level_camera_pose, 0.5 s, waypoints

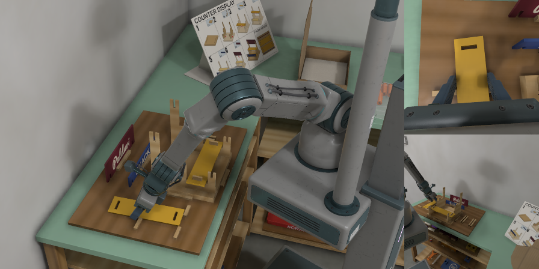R -181 1139 1141, -43 88 21, 25 -11 96, 57. Base. Camera 1170, 0 61 80, 100 -1 0
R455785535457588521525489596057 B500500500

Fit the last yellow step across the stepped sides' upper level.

R455774535456588516514489598047
